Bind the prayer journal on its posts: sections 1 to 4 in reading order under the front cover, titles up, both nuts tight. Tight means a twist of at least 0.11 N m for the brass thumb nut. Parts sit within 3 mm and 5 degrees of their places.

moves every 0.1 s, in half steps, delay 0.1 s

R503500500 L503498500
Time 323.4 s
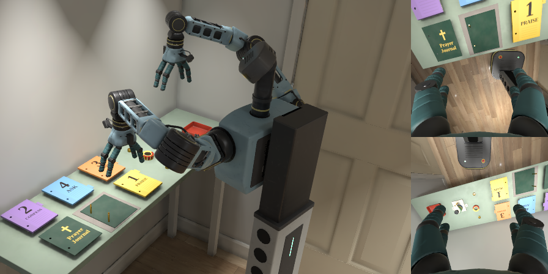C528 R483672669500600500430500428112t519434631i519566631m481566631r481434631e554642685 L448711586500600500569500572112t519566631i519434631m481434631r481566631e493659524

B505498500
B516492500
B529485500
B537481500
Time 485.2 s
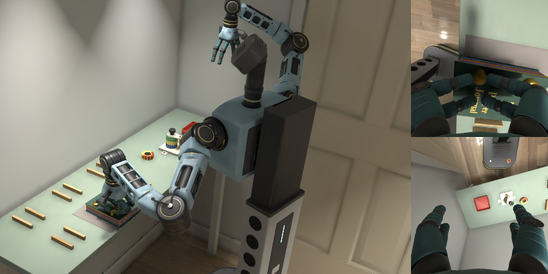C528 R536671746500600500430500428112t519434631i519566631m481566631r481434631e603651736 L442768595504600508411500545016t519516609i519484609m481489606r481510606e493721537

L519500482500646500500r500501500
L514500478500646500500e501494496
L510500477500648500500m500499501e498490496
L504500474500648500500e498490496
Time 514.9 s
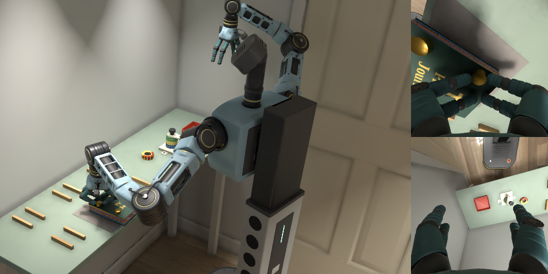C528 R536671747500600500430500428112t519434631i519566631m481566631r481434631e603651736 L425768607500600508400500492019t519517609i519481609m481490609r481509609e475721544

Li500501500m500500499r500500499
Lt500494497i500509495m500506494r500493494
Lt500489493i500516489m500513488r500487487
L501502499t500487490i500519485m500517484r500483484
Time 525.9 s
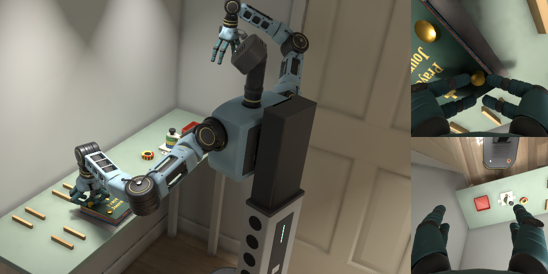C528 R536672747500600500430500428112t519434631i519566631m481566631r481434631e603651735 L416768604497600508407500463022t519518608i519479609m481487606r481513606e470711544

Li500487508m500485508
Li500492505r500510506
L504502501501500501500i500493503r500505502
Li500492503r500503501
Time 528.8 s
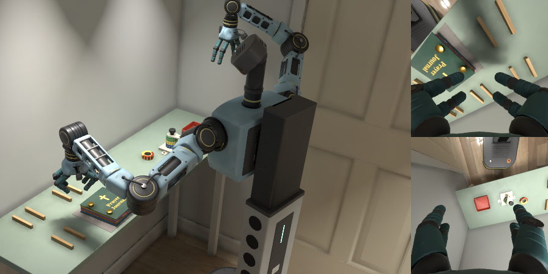C528 R536671746500600500430500428112t519434631i519566631m481566631r481434631e603651735 L409743591497600508407500463044t519530614i519470614m481470614r481530614e470711543

done
